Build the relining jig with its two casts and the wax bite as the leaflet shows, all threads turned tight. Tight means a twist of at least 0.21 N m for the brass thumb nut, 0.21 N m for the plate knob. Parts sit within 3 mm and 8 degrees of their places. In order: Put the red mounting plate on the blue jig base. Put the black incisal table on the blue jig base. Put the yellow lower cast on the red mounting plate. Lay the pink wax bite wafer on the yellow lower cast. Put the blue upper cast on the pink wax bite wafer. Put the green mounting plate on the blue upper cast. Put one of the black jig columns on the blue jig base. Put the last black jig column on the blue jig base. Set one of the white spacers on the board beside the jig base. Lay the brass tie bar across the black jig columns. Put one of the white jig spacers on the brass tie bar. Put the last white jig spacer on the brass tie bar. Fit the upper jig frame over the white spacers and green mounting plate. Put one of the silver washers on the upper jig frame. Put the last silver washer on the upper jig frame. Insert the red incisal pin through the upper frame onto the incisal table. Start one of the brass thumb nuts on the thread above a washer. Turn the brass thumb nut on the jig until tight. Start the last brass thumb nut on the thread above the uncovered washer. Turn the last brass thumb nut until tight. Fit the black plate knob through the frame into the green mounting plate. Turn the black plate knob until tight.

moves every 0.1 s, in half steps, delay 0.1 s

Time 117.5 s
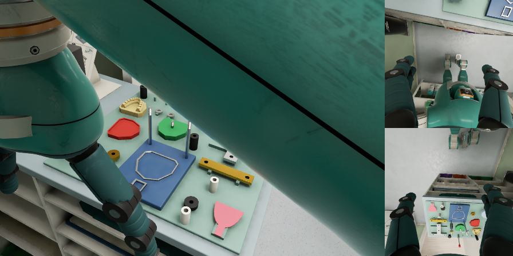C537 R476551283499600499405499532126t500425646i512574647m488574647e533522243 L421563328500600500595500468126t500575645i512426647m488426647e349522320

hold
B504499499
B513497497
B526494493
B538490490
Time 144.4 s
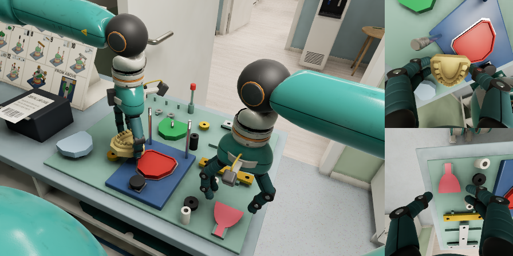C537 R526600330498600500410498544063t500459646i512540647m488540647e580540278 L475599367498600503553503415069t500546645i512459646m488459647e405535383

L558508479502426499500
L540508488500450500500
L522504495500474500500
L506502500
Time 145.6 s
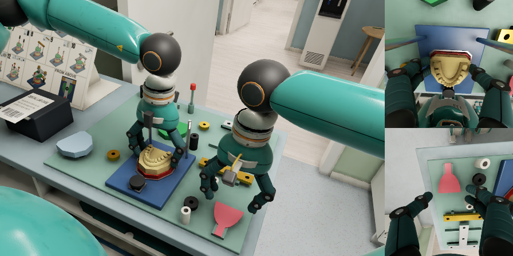C537 R526600330498600500410498544063t500459646i512540647m488540647e580540278 L488605362497600501590503457069t500546645i512459646m488459647e419534381

hold
R499522503
R497544503501498502500
R497546503
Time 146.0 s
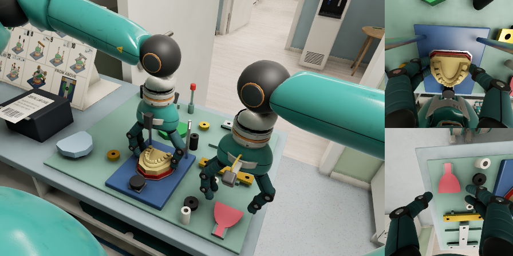C537 R526602331498600500410498544063t500459646i512540647m488540647e580540278 L488605362498600501590503457069t500546645i512459646m488459647e419534381

R499534503
R498522501
R499514498
R500506500
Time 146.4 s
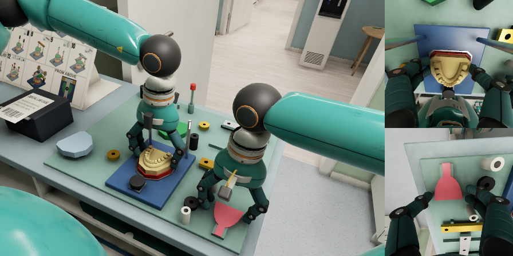C537 R526610331497600500410497543063t500459646i512540647m488540647e581543280 L488605362498600501590503457069t500546645i512459646m488459647e419534381

R500502500
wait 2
R500502500t500505500i500495500m500495500 L500502500t500494500i500505500m500505500
L500504500t500500501i500501500m500501500
Ri500495500m500495500 Lt500501500i500498500m500498500
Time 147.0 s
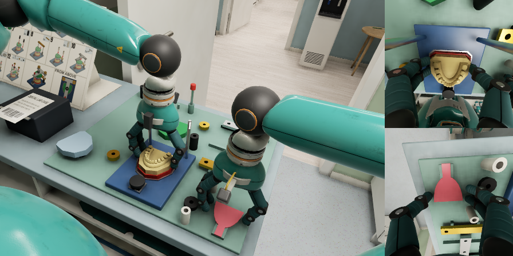C537 R526611331497600500410498543063t500459646i512539647m488539647e581544280 L488605362498600501590503457070t500546645i512459646m488459647e419534381

Rt500505500i500495500m500495500 Lt500502500i500497500m500497500
Rt500505500i500495500m500495500 Lt500503500i500496500m500496500
Ri500495500m500495500 L500500500t500508500i500491500m500491500
Rt500501500i500494500m500501500 L500484500t500510500i500491500m500491500
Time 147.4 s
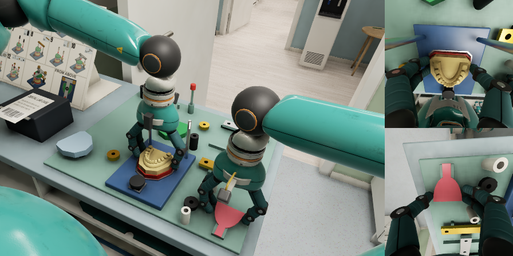C537 R526611331498600500410498543055t500461646i512533647m488533647e581544280 L488606362498600501590503457075t500549646i512456646m488456647e419534381

Ri500494500m500501500 L500466500t500506500
Ri500494500 L496454502500496500500t500500499
Rt500502499i500499499m500498499 L484452502500488500500t500498500
Rt500506499i500497499m500496499 L454462510500464500500t500498500e449470491
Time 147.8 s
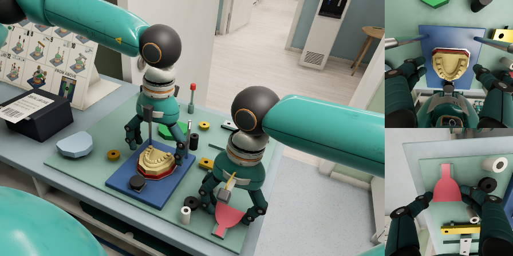C537 R526611331498600500410498543053t500460646i512528647m488534647e581544280 L488600362497600501591503458091t500556646i512448647m488448647e418532380

Rt500509499i500496498m500494499 L423474518500442500500
R495488504t500508499m500496500 L403486522500428500500
R487474512t500508499i500495499m500496500 L396496525502422499500
R468460528m500495499 L394502526503420501500
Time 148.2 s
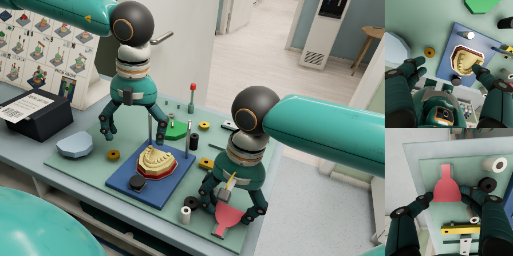C537 R525610331497600500410497543051t500462645i512528646m488532646e581543281 L473594365498600500600502495090t500554646i512448646m488448647e402527378

R446452543e465466562 L395508523501420502500e392518490
R432450556e452460578 L398514524500422500500e393528487
R423454561e445466583 L401518523500426500500
R420462565e439474583 L423516518501442502500
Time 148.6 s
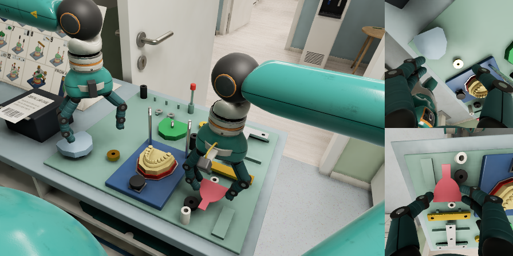C537 R515600340497600500410498543051t500462645i512528646m488532646e574537292 L451595371498600500586501551090t500554646i512448646m488448647e378530376

R419474565e434480581 L451514511499462503500
R419488565e430488578 L476508505499482503500
R423504561e432496571 L492502501500494500500
R442514547 L500500500
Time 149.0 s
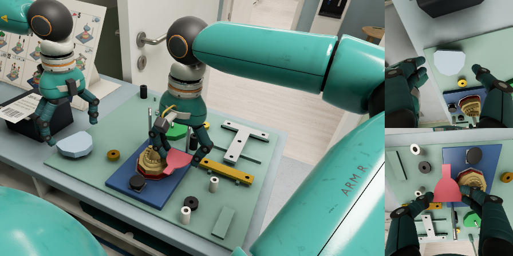C537 R498594354498600500410498543051t500462645i512528646m488532646e560533310 L439598373498600499566502575090t500554646i512448646m488448647e366534373

R461516531
R483512516
hold
hold
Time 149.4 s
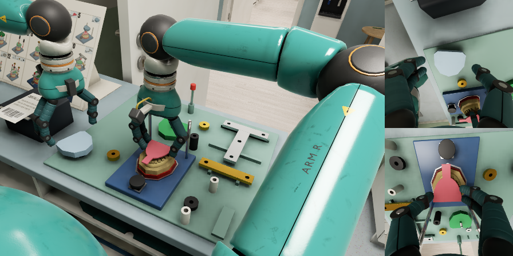C537 R489597361498600500410498543051t500462645i512528647m488532646e551534319 L439598373498600499566502575090t500554646i512448646m488448647e365534373

hold
R496504500502496499500
R491508499502494499500
R493512499
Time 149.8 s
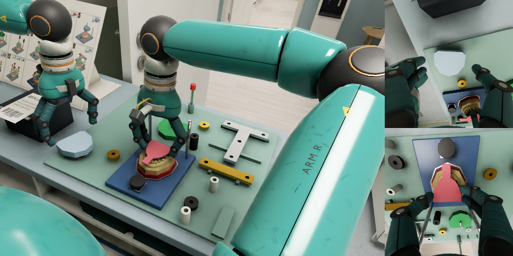C537 R488598361498600500409498542051t500462645i512528647m488532646e551534319 L439598373498600499566502575090t500554646i512448646m488448647e366534373

R497512499
hold
R500502500
hold
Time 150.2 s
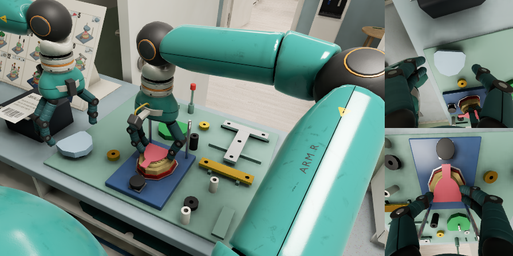C537 R488600361498600501409498541051t500462645i512528646m488532646e551535320 L439598373498600499566502575090t500554646i512448646m488448647e366534373

hold
R500502500t500503500i500497500m500497500 L500520500t500495500i500505500m500504500
Rt500501500i500500501m500500501 L499540498
Rt500499500i500501500m500502500 L499542498i500505500m500504500
R500502500t500497500i500503500m500503500 L498532501501498502500t500498500i500505500m500504500
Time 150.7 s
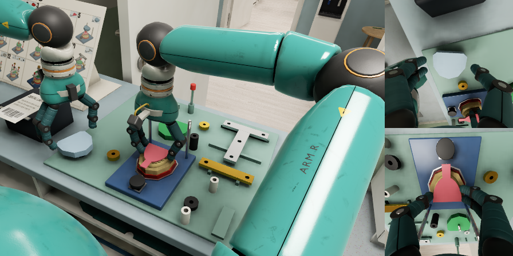C537 R488600361498600501409498540052t500462645i512528647m488533647e551535320 L439602373498600499566502575083t500551646i512451646m488450647e366535373

Rt500496500i500504499m500504499 L500522500t500498500i500505500m500505500
Rt500492500i500512500m500509500 L500514500500500500500t500498500i500505500
Rt500495500i500513500m500508500 L500506500t500497500i500505500m500505500
R500496500t500499500 Lt500497500i500505500m500505500
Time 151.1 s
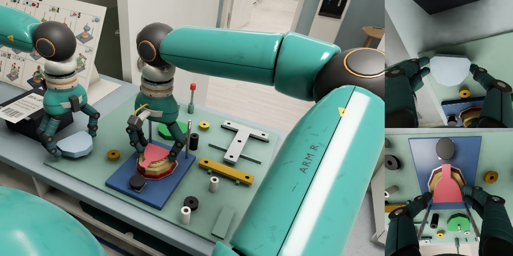C537 R488600361498600501409498541062t500457645i512534647m488538646e551535320 L439607373497600499565502576076t500548646i512456646m488455647e367537375

R500482500t500501500 Lt500496500i500505500m500505500
R504462500 Lt500501500i500500501m500505500
R519440503500502500500e504474479 L500500500t500497500i500502500m500502500
R539428506500506500500 Lt500490499i500507499m500506499
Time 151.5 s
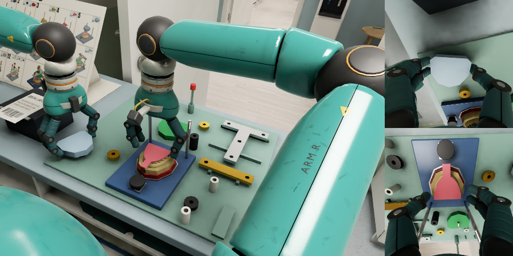C537 R488596361498600501409498540071t500455646i512543647m488543647e551534319 L439608373498600499565502576072t500548646i512459647m488459647e366537375

R562428509499512498500 Lt500483499i500512499m500510499
R583438512497514499500 L502498499t500482498i500513498m500512498
R596454513497516499500 L506486500500504500500t500481498i500515498m500514498
R602472512499518498500e536500462 L517474495500512500500
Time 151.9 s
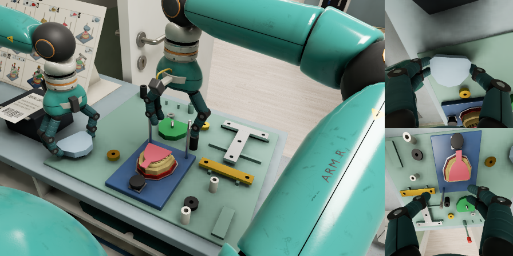C537 R500581363498600500412498547071t500455646i512543647m488543647e556530312 L439608373498600499565502576069t500546645i512460647m488460647e366537375

R604492512499518498500e535506464 L545460488500534500500
R602510512499518498500e536516470 L573450483500554500500
R598536512497518499500e536526477 L591450480499568503500
R584552511499514498500 L599456477499574503500
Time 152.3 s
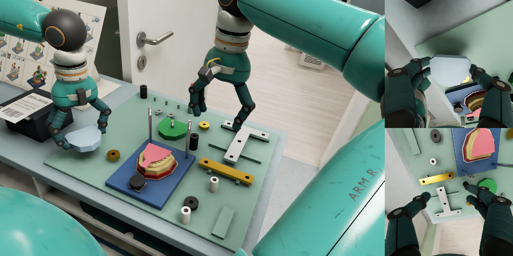C537 R522579366498600500419499558071t500455646i512543647m488543647e564532304 L448600371498600500581502558069t500545645i512460646m488460647e375533377

R559552506499510498500 L602462476500578500500e607478508
R534540504499506498500 L604468475499580498500e607486504
R513520501 L607478476500580500500e610494501
R504506500 L602490476498578501500e606506500
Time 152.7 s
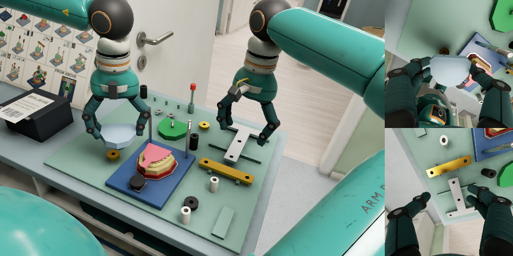C537 R535589367499600499424500565071t500455646i512543647m488543647e569537302 L470591366496600501600504505069t500546645i512460646m488460647e399528379

L580502480498562501500e582512499
L554508489499542498500
L526506496501520497500
hold
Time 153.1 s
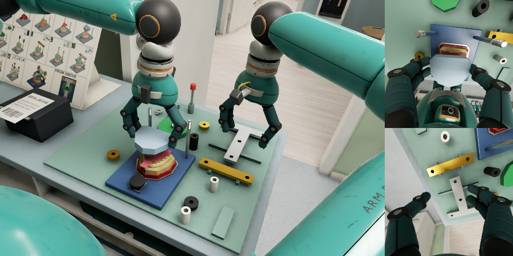C537 R536589367499600499424500565071t500455646i512543647m488543647e569537301 L487591362496600502592504460069t500546645i512460646m488460647e417529379

hold
L497498499499500498500
hold
L500500500
